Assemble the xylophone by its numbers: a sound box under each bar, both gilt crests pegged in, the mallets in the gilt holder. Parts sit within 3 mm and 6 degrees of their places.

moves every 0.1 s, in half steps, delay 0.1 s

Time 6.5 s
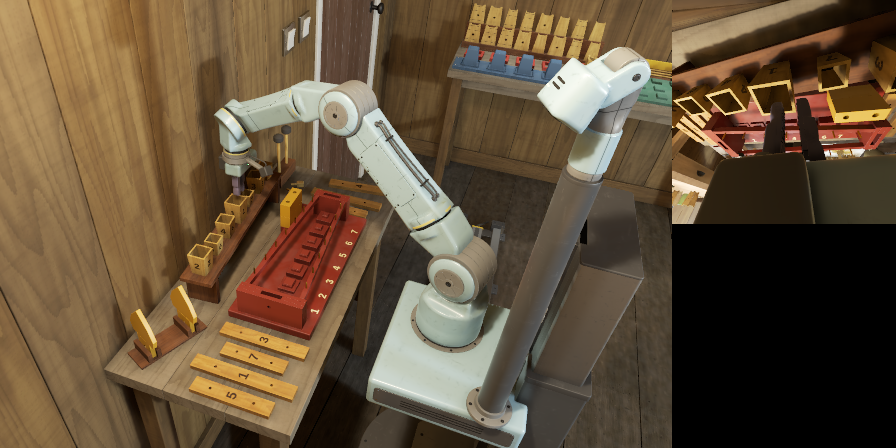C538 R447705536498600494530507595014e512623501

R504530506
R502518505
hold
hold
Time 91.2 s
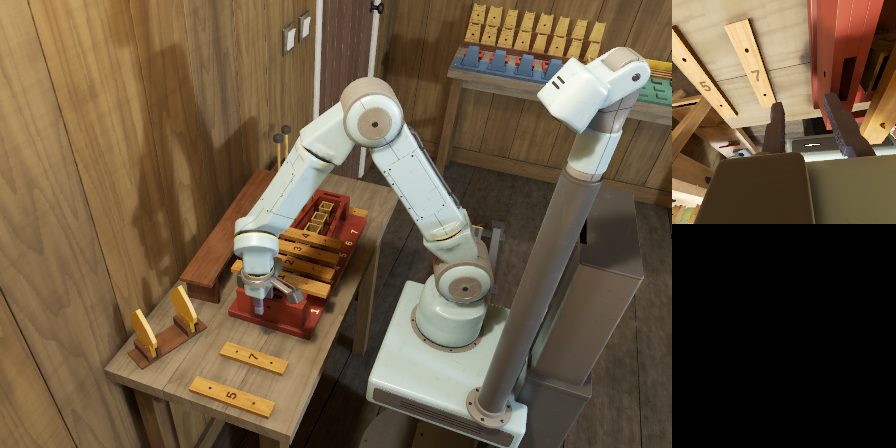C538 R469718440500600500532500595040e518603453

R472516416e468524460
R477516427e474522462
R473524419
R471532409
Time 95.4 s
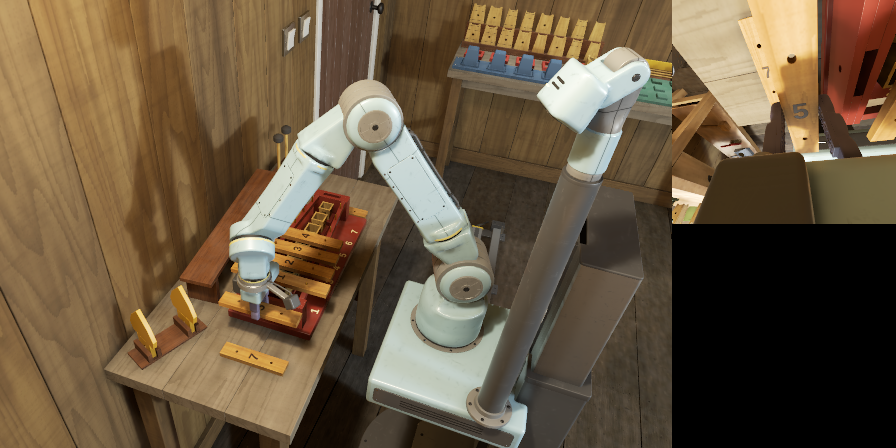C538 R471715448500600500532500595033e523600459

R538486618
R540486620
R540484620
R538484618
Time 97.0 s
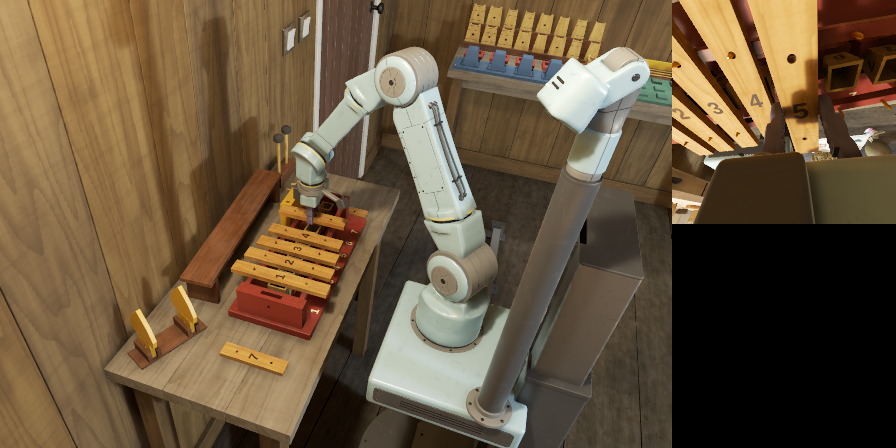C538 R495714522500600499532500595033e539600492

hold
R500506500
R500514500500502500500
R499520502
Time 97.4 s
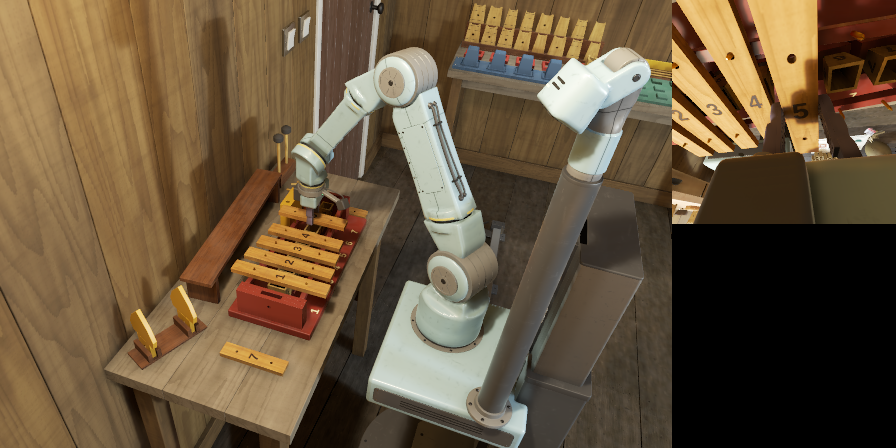C538 R495715522501600499533500595033e538600493

R500520500
R500524500
R500526500
R498516499
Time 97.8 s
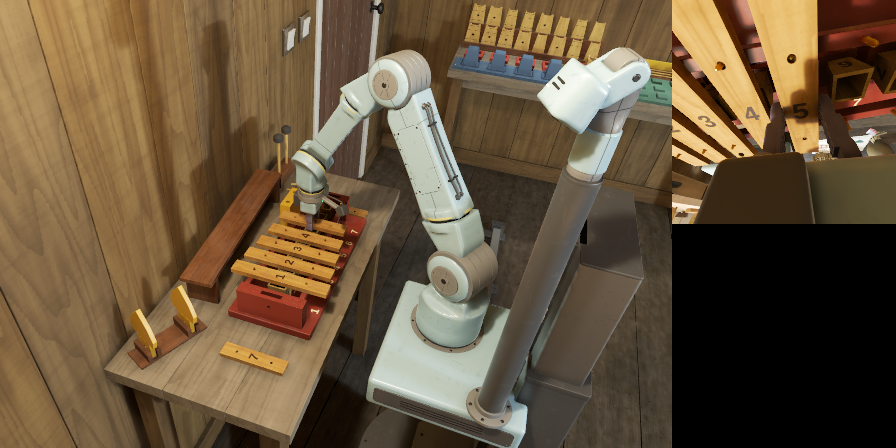C538 R495720522501600499533500594033e535603495

hold
hold
hold
R500502500499500502510
R500502500500500500507
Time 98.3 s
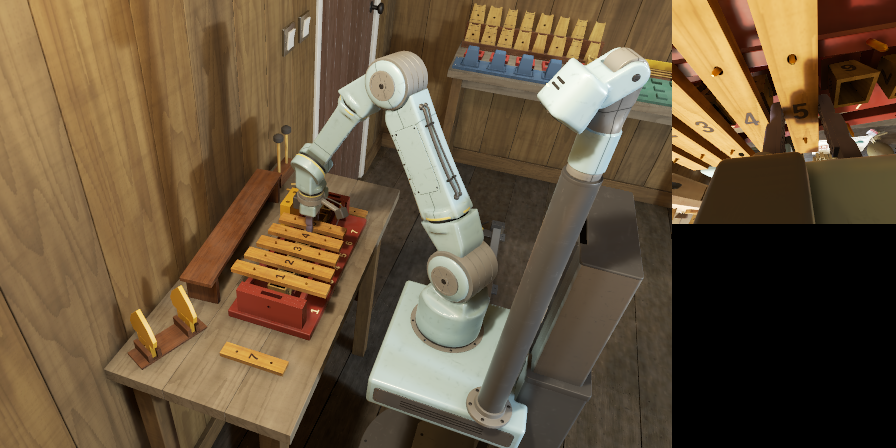C538 R495721522500600499533501595033e535603496

R502502501500500500500
R500500500
R500488500
R499470497
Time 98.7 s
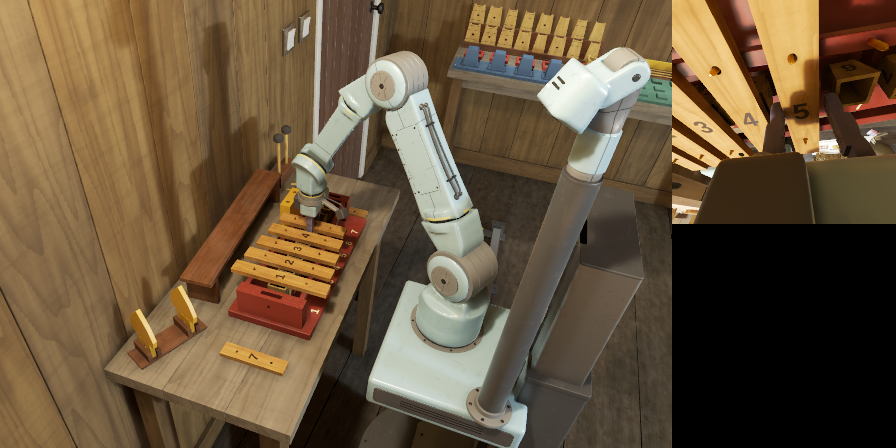C538 R495720522500600499533501594040e536603495

R509462510501500503500
R525468535502500505500
R539480556502500505500
R543488561502500507500
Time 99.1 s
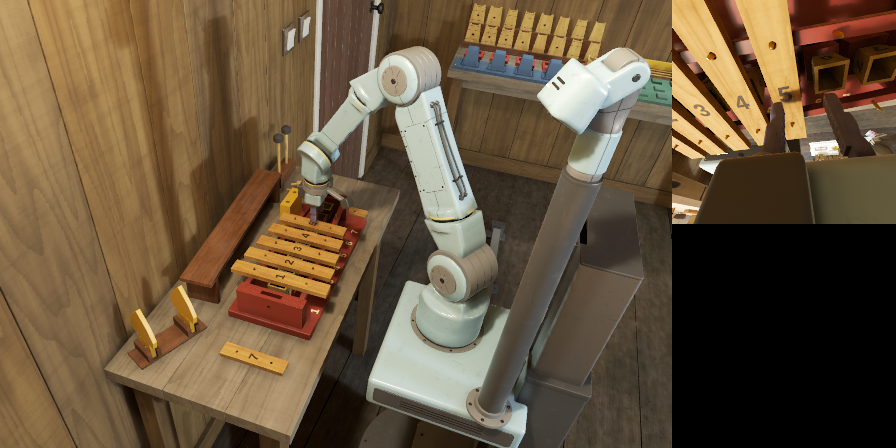C538 R500713528497600501533500595040e543600495

R548494570503500510500
R561494588505500510500
R567492594505500510500
R562492588504500512500
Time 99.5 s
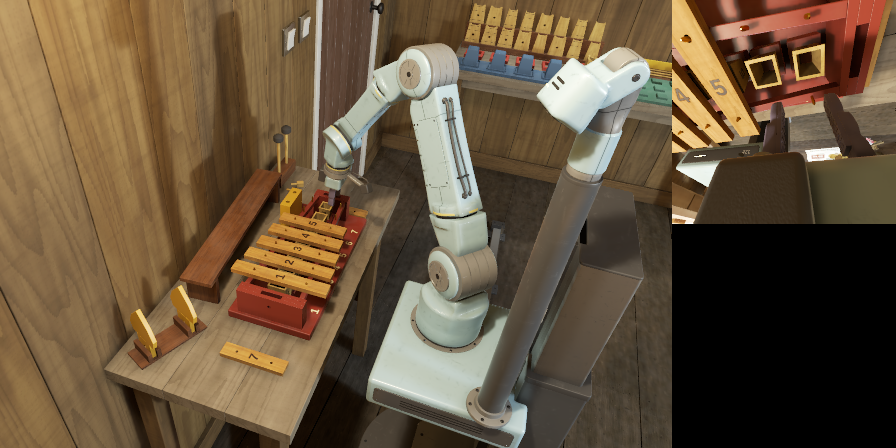C538 R513712546490599503533500595040e553600503

R554498577505500510500
R547506567503500508500
R539528556502500507500
R531558546502500505500
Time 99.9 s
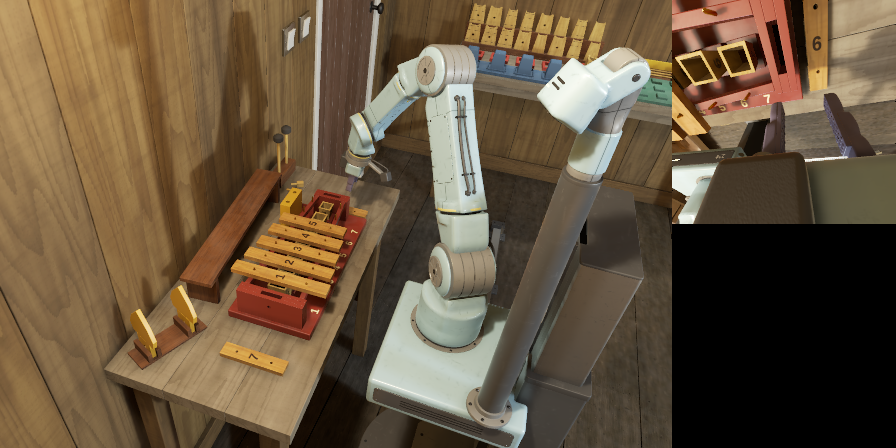C538 R523714561483598505532501595040e563604512

R523578535503500503500
R516584521501500503500
R509578510
R502568505
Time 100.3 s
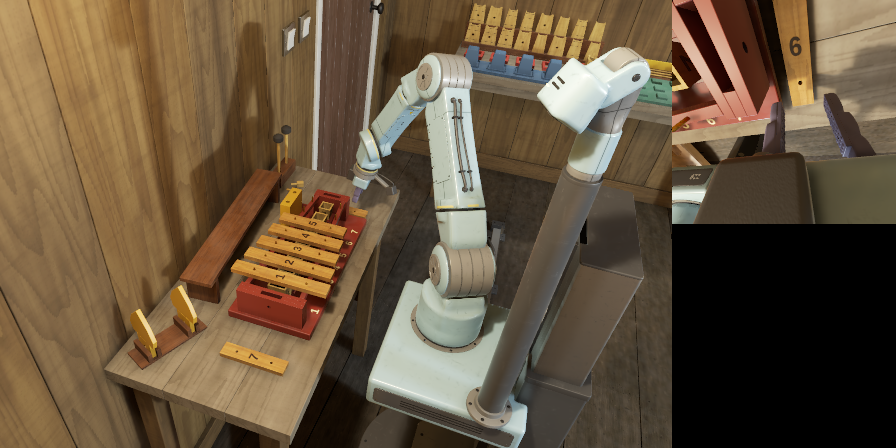C538 R527731567481598506532501595040e564614525

R499546502
R500520500
hold
hold
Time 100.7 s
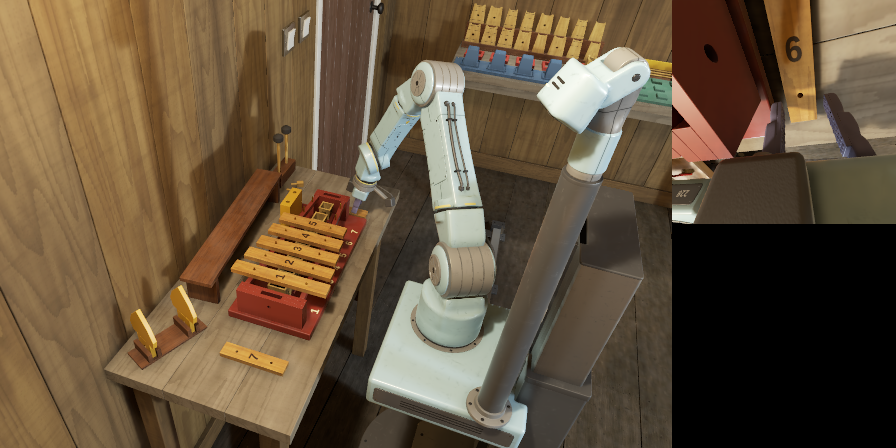C538 R527737567481598506532501595040e562618528

hold
R500512500
R500524500
R502528501
R501524503
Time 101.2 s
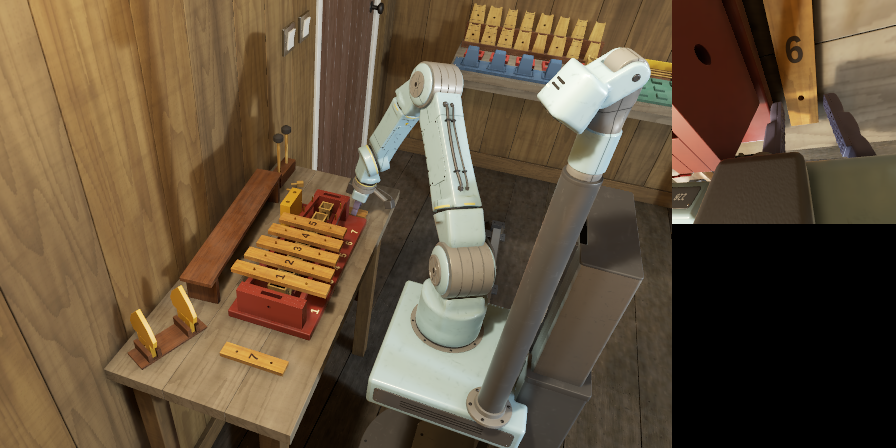C538 R527741567481598506532501595040e562621530

R501516503
hold
hold
hold
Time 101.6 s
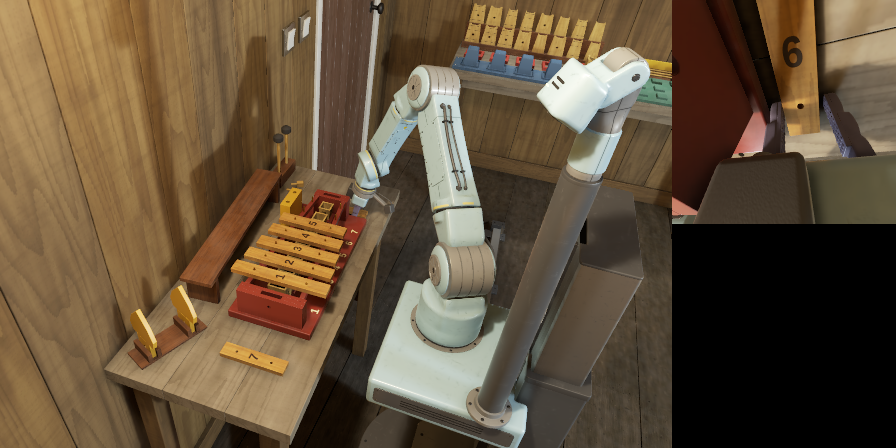C538 R527743567481598506532501595040e562622531

R500500500502500501485
hold
hold
hold
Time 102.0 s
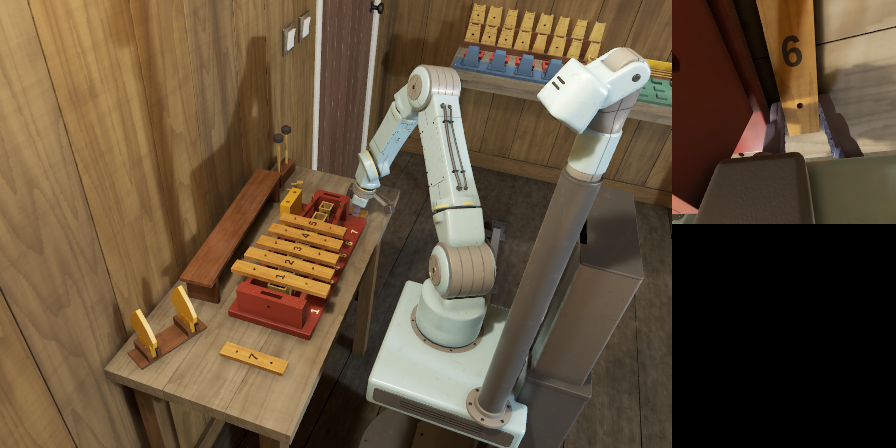C538 R527743567480598507532500595033e562622531

hold
hold
R500496500
R500478500
R500454500
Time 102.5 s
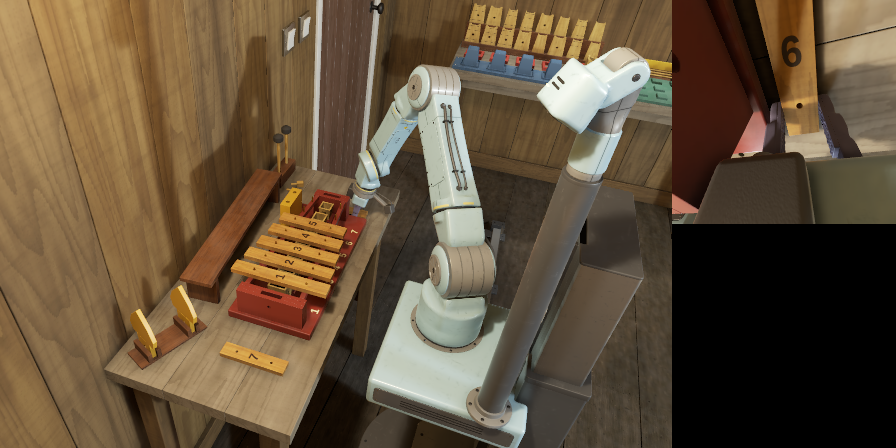C538 R527743567481598507532500595033e562621530

R500422496
R495398490
R489388474
R481394461
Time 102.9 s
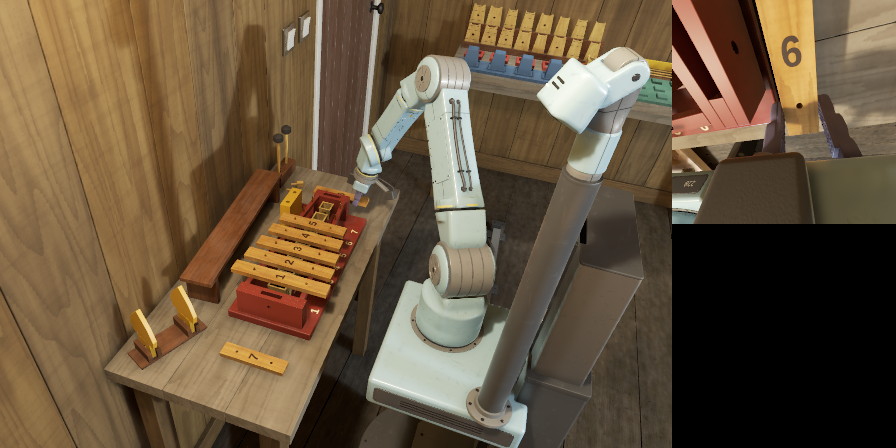C538 R527724566481598507532500595033e565608518

R477430448
R474470439
R466490421
R459494405
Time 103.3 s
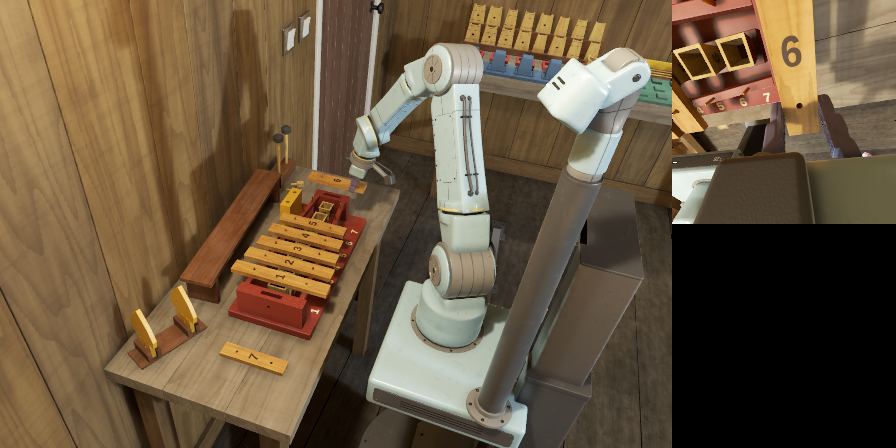C538 R521712553481598507532500595033e563599504

R463496413
R469500430
R475508441
R479516449
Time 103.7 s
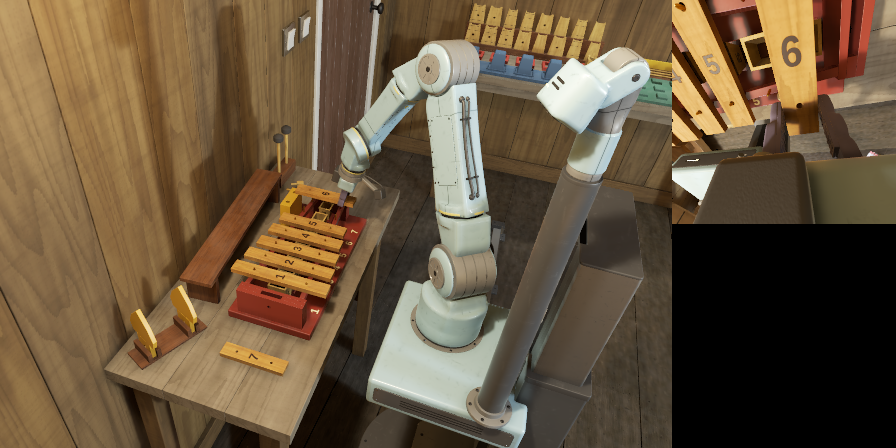C538 R514711535481598507532500595033e557596496

R487512472
R497504492
hold
hold
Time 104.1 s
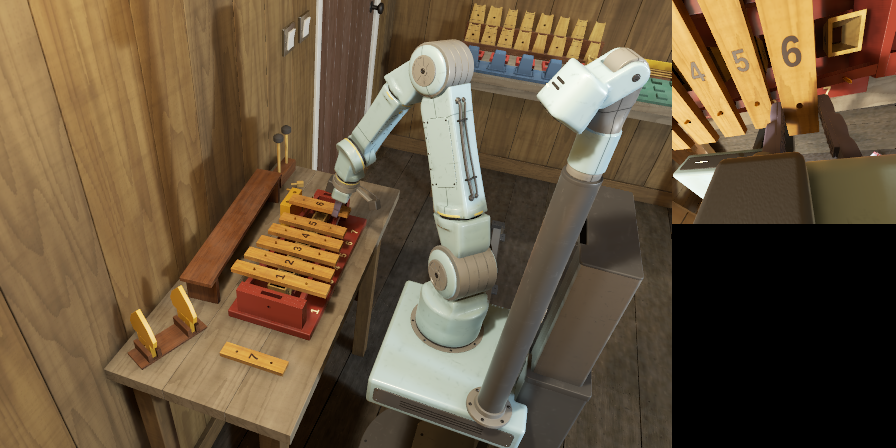C538 R512713530481598507532500595033e556596495

R500508500
R501514503498500499500
R501518503
R500522500
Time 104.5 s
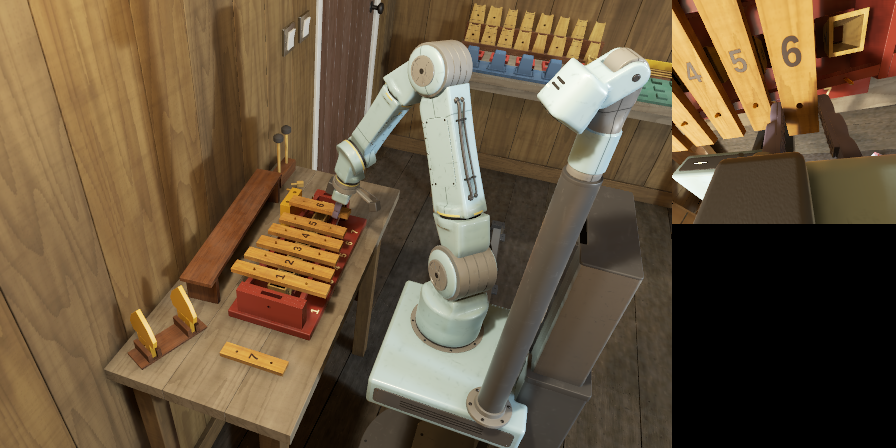C538 R512715530481598506532500595033e555597497

R498526499
R500526500
R502516501500500500490
hold
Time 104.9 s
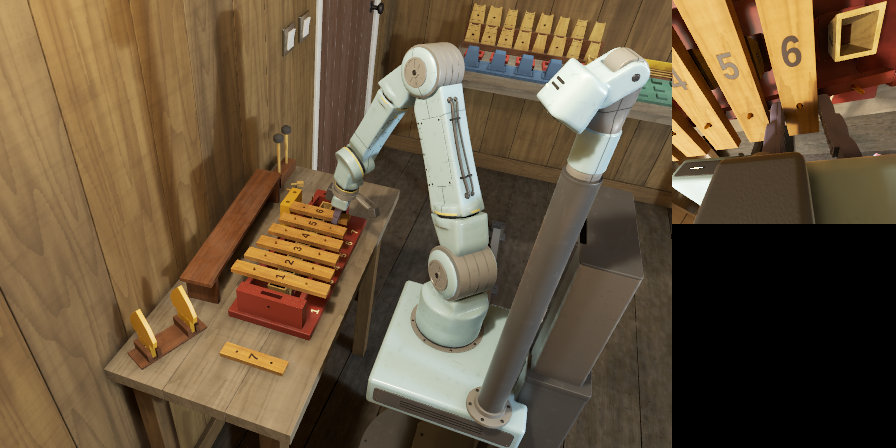C538 R512720530481598506532501595033e552599501

hold
hold
hold
R500502500500500500510
R500502500500500500507
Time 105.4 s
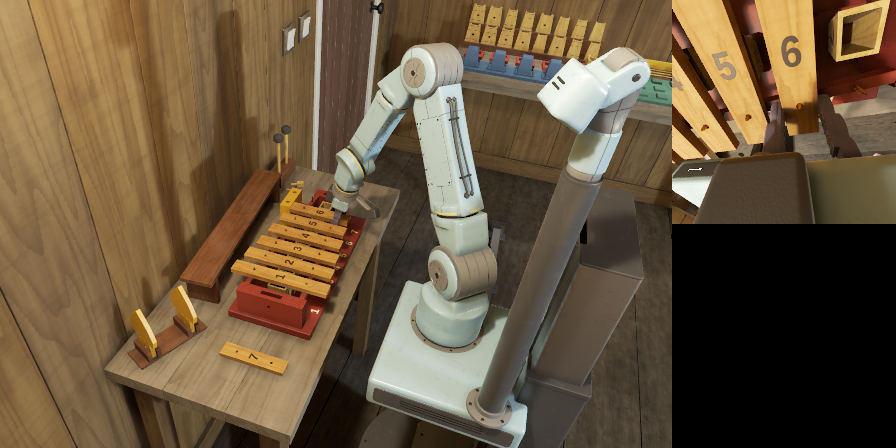C538 R512720530481598506532500595033e552599501

hold
hold
R498488499
R497470497
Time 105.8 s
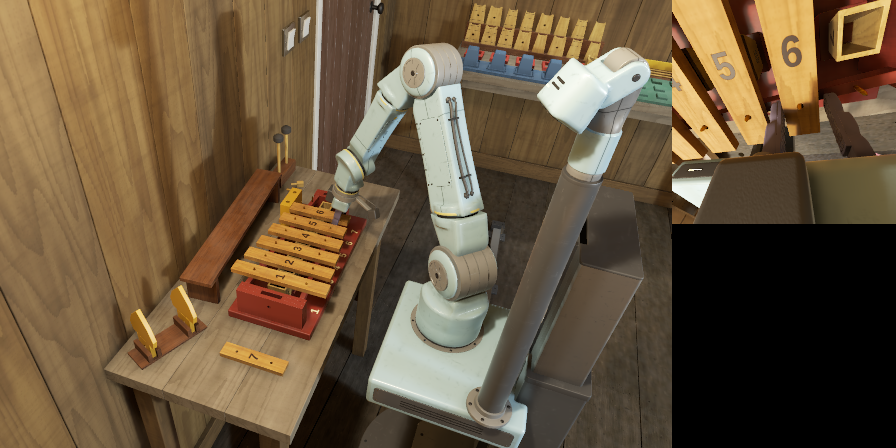C538 R512721530481598506532500595040e552599500

R493452484
R487442467
R474450441499498497500
R460468410498500495500
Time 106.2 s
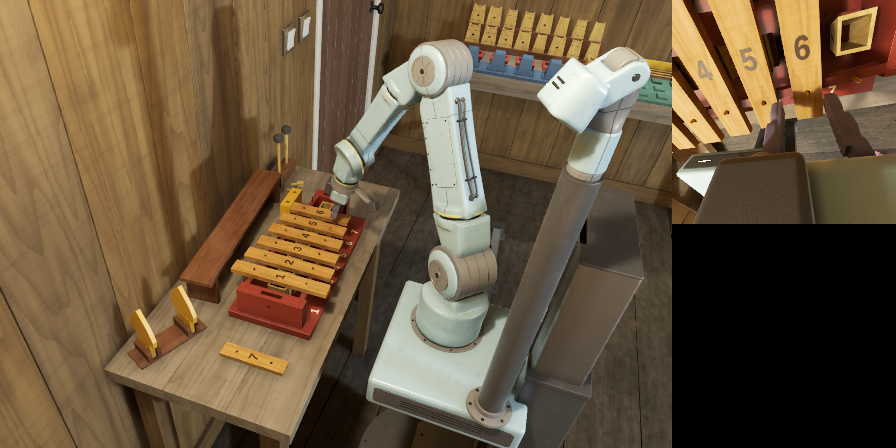C538 R509710525481598506532500595040e555593488

R453486400498500493500
R460500414498500495500
R466508427497500497500
R467510425498500495500
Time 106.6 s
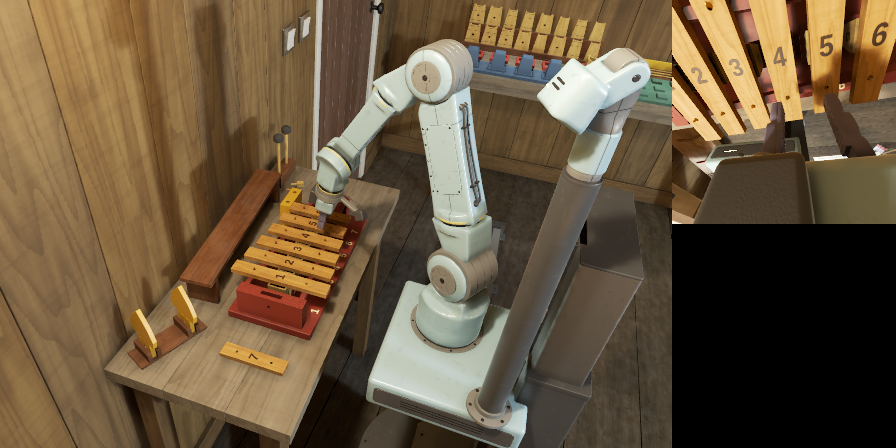C538 R500707506485599505532500595040e549591478

R461512412498500495500
R455514399498500495500
R450516391498500495500
R448516386498500495500
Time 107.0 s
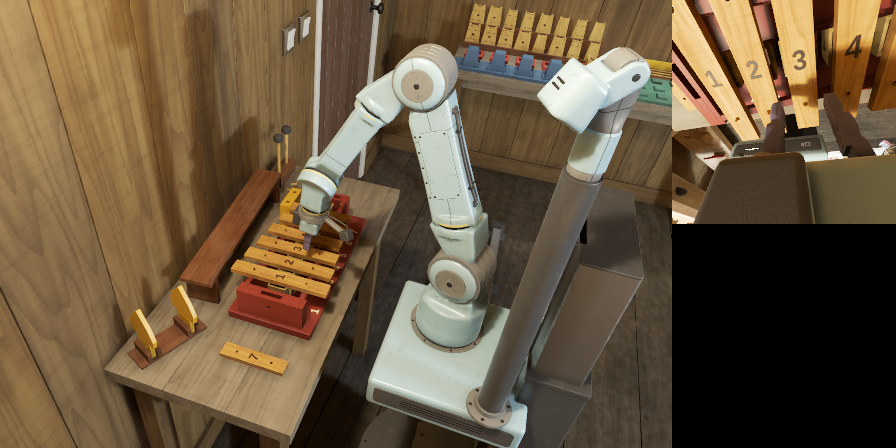C538 R491710486489599504532500595040e540592469

R449516388497500492500
R449514393
R456512404498500495500
R467510425498500495500
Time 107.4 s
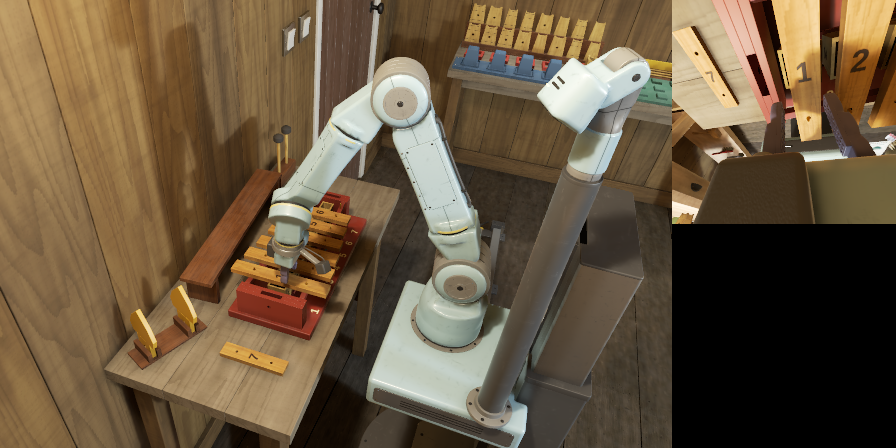C538 R480714461494600502532500595040e529596460

R468512432497500497500
R466518422497498497500
R463530417498498495500e448530467
R463544417e439540464
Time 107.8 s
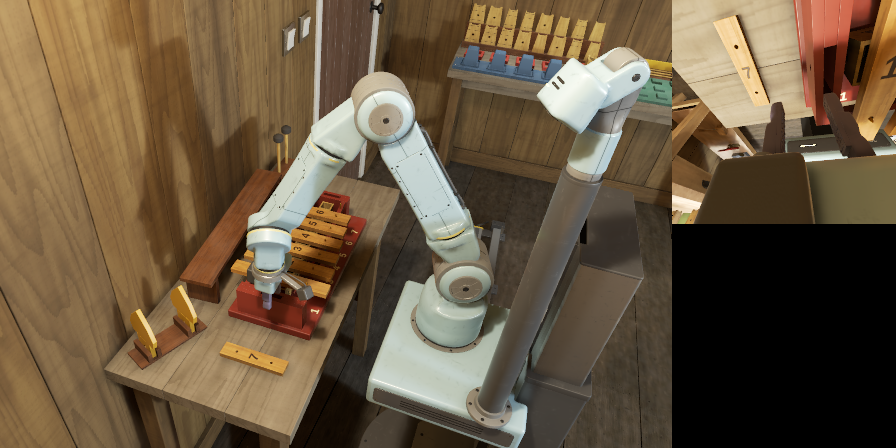C538 R473717445497600501532500595040e520601452

R466558431499500497500
R477566448499500497500
R485570466
R491562484
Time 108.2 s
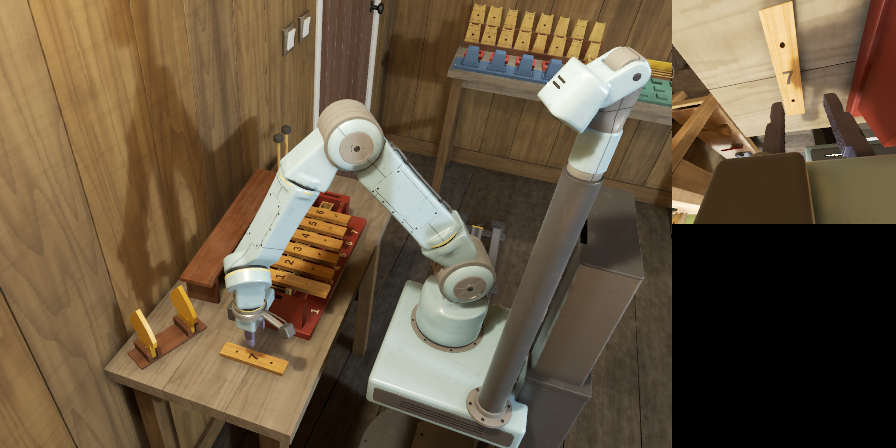C538 R466730431500600500532500595040e507612445

R498544495
R501520498
hold
hold
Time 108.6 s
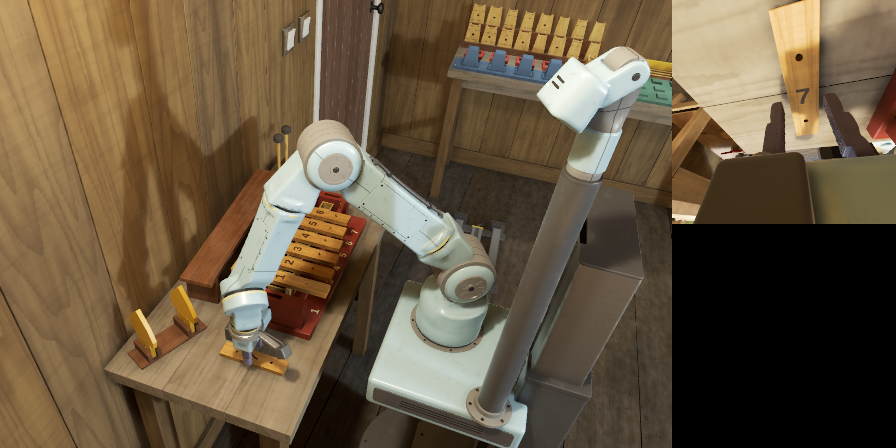C538 R466738429500600500532500595040e503615443

hold
R499512502500500500503
R499526502
R500528504
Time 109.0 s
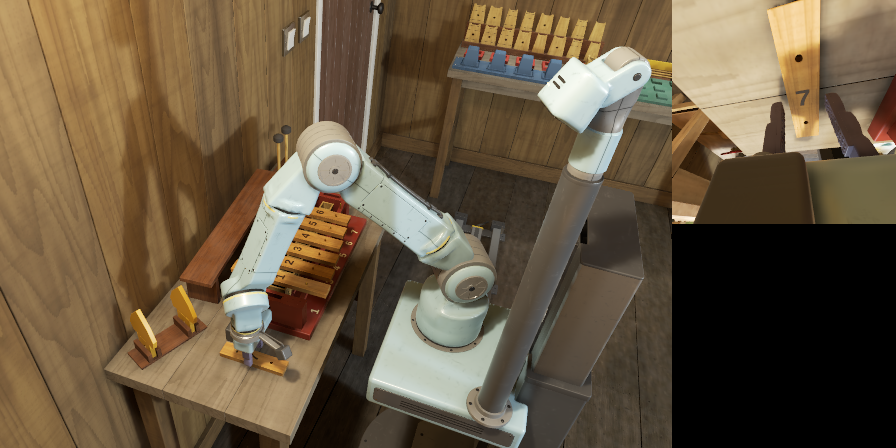C538 R466741430500600500532500595043e502617443

R502522505
R502512505
hold
hold
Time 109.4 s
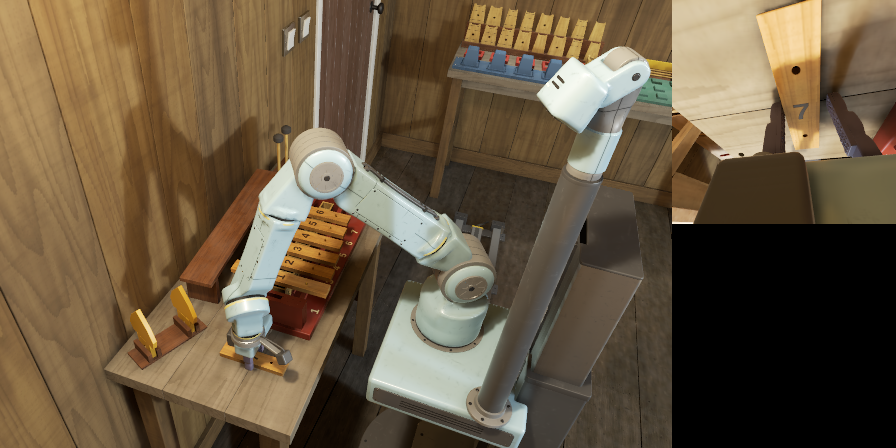C538 R466744431500600500532500595043e500619443

R500500500
hold
hold
R500500500498500499482
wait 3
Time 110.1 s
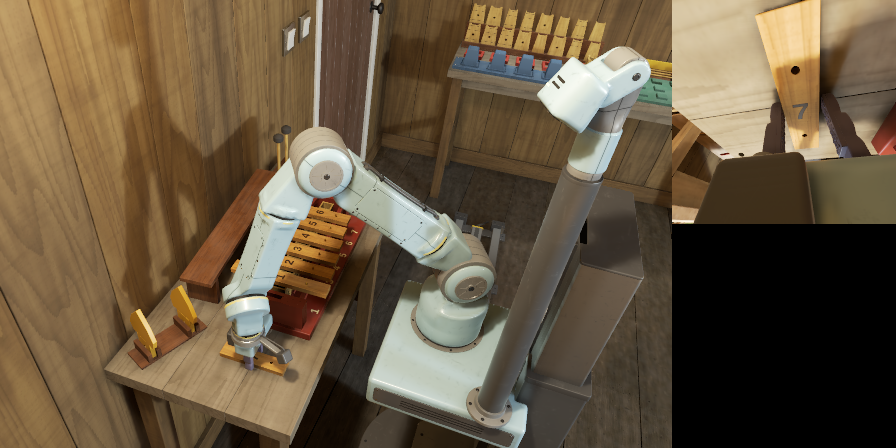C538 R466744431500600499532501595034e500619443

hold
hold
R500490500
R500470500
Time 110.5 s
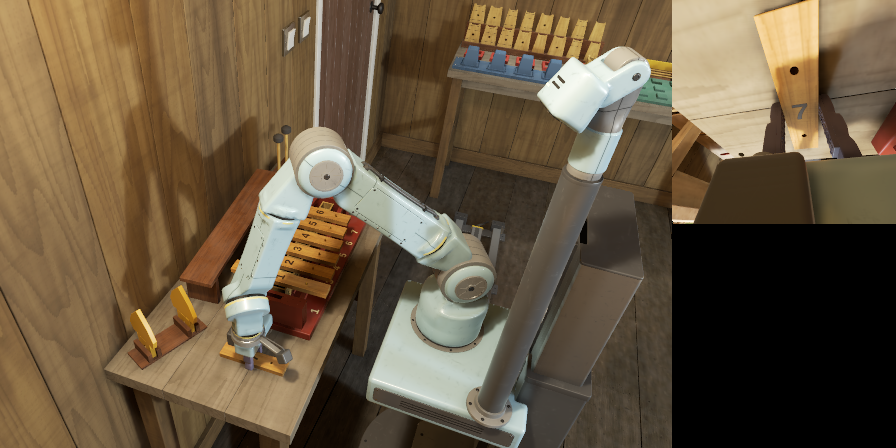C538 R466744431500600499532501595033e500619444

R502442505
R504414512
R510400534
R519402561
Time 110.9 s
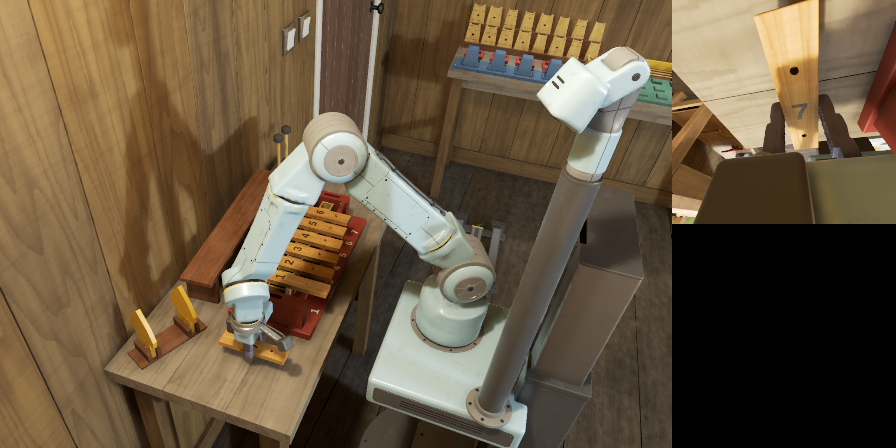C538 R467729433500600499532501595033e512607449

R527418585
R535444604501500498500
R533468603
R527486581
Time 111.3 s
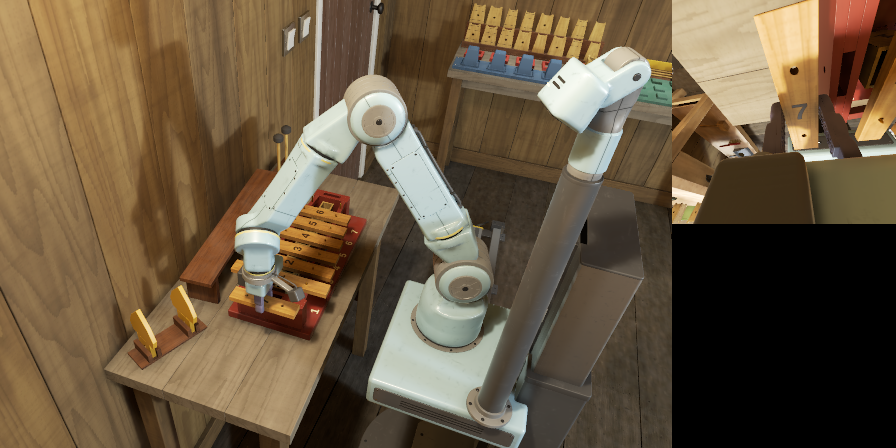C538 R473713452500600499532501595033e525598460

R524496576
R528500590
R534498607
R538496618
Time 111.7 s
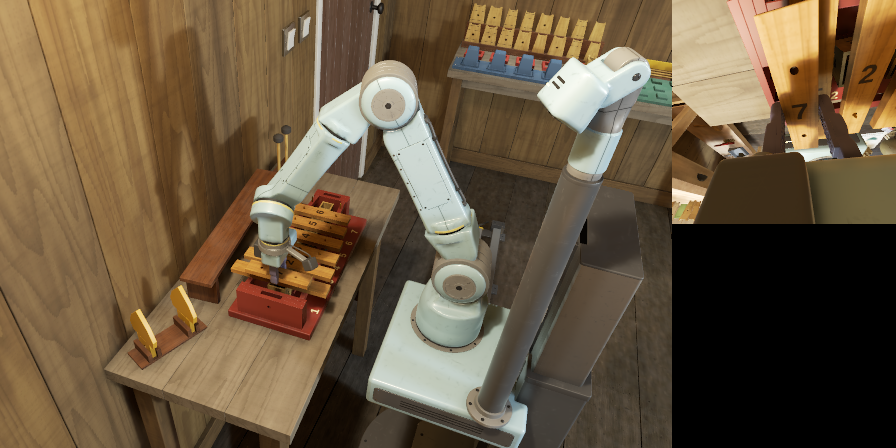C538 R479712471501600499532501595033e530596469

R542498625
R542498625
R542498625
R541498623
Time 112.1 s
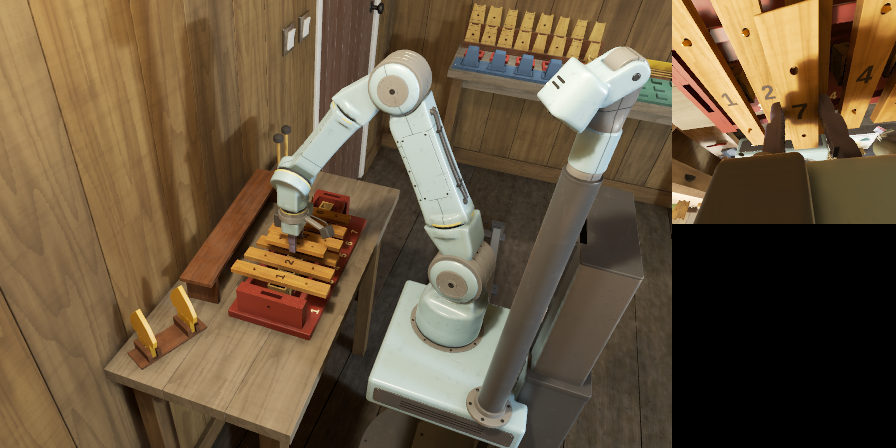C538 R488711498501600499532501595033e536597482

R539498626
R539496626
R540498625
R541498623
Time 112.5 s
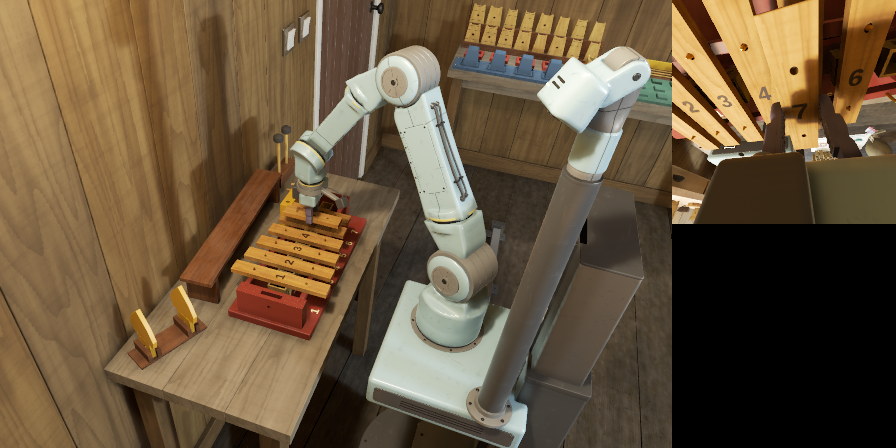C538 R497711526501600499532501595033e541600495

R535504604
R525516574
R513518544
R504510517
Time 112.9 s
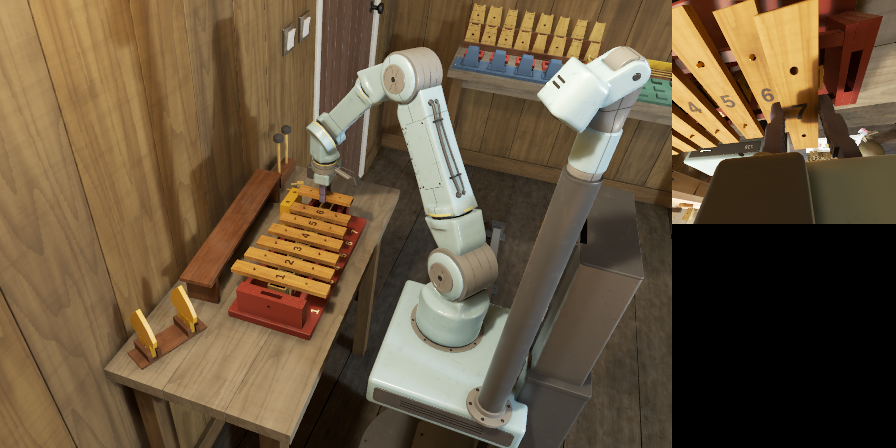C538 R504713546501600499532501595033e543604504

hold
hold
hold
hold
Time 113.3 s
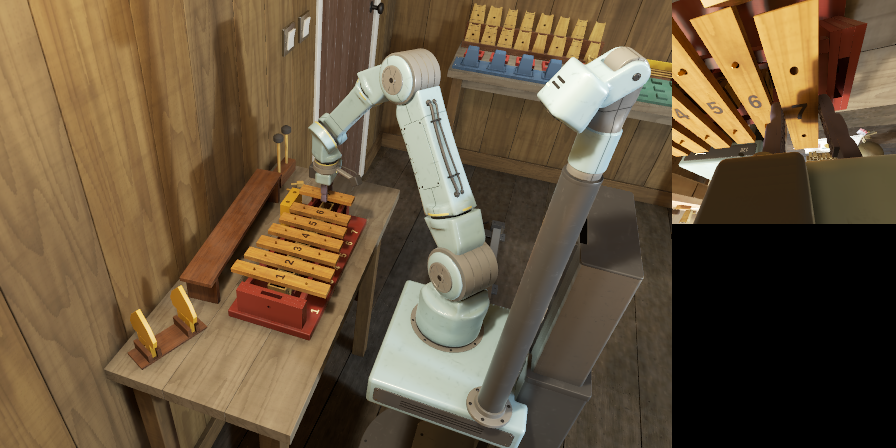C538 R504714547501600499532500595033e543604505

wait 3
R498506499
R498514499501498503500
R500518500
R502520501500500500500
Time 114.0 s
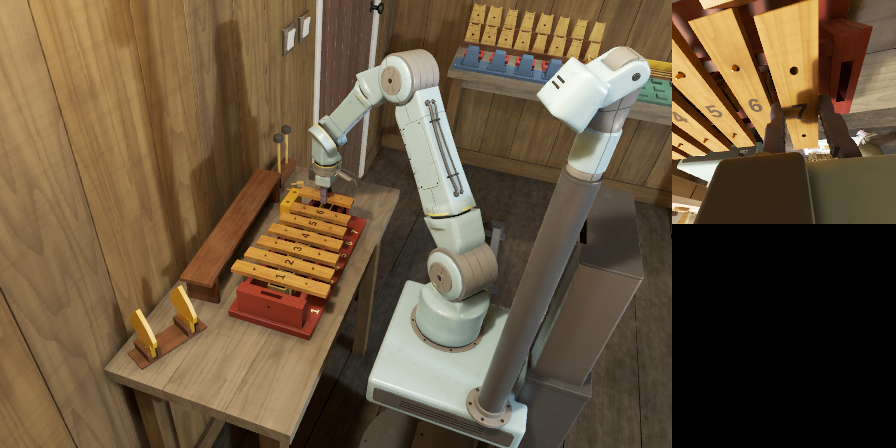C538 R504716547500600500531500595033e542605506

R500524500
R498526499
R500516500
hold
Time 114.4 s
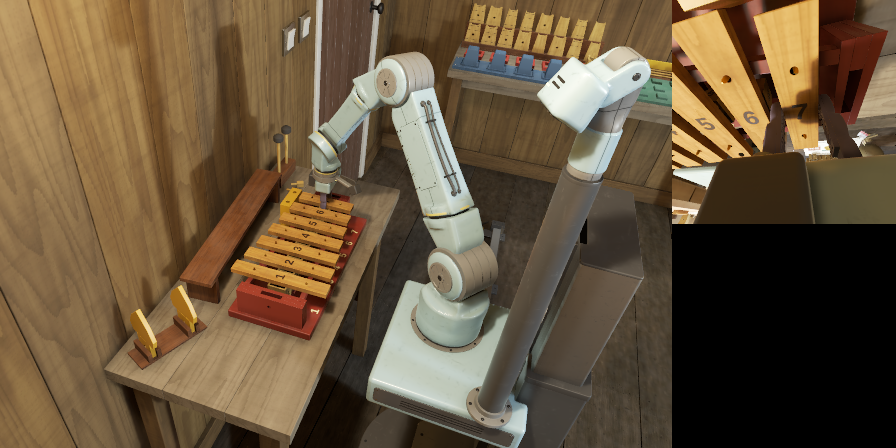C538 R504721547500600499532501595033e540608508

hold
R500500500500500500510
R500500500500500500507
hold
hold
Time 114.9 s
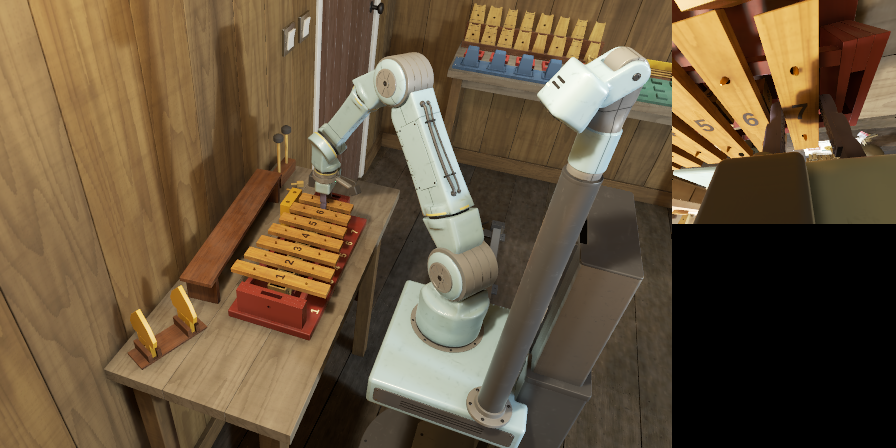C538 R504721547500600499531501595040e540608508

R500490500
R498472495
R486464482500502500500
R468468460500504500500e499482470
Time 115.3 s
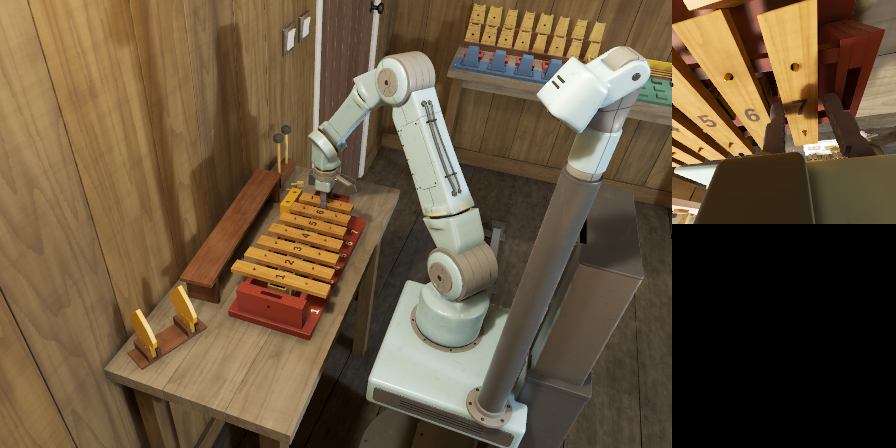C538 R504717546500600500532500595040e541605505

R447476437500508500500
R431484418500512500500
R419488409500512500500
R416490406500512500500
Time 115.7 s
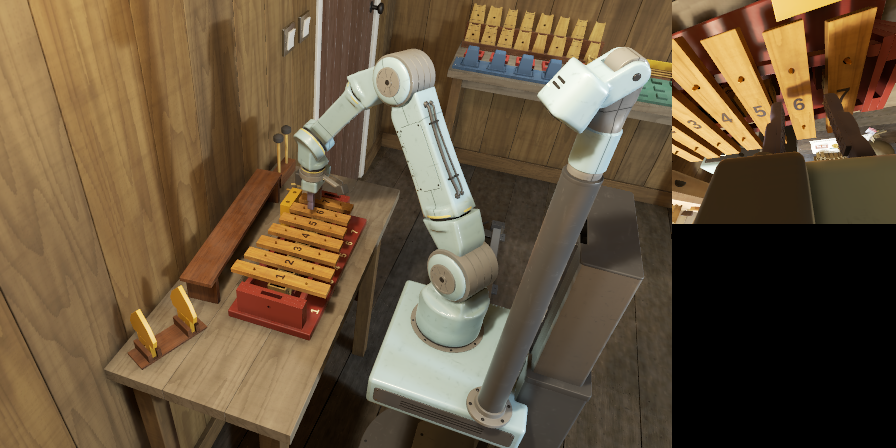C538 R491712531500600500538500592040e535602495

R419490405500512500500
R419490405500512500500
R421490405498512499500
R419490405498514499500
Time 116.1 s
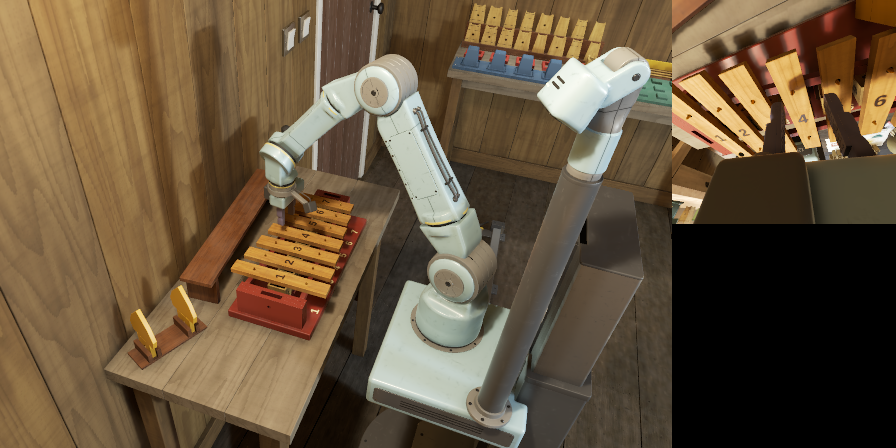C538 R473710511500600500547500589040e526603484

R420490407500514500500
R418490406500512500500
R419490405499512502500
R420492407499512502500
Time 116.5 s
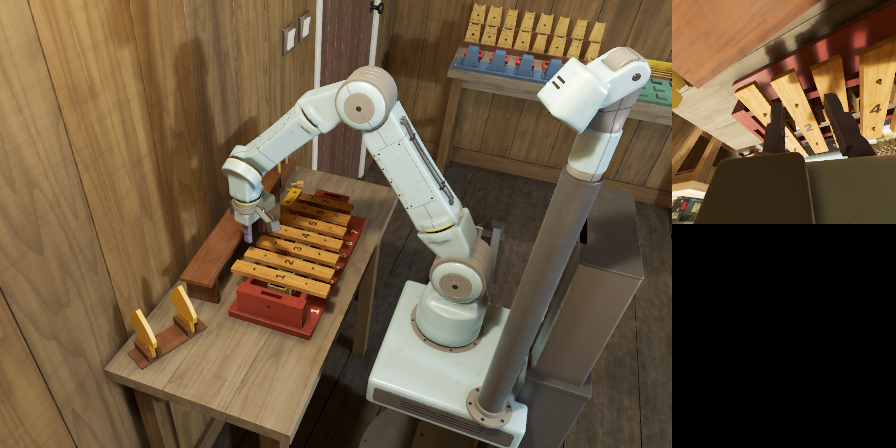C538 R455708490501600500555500583040e516606473

R420490407500512500500
R420490407500512500500
R420490407500512500500
R422492408500512500500
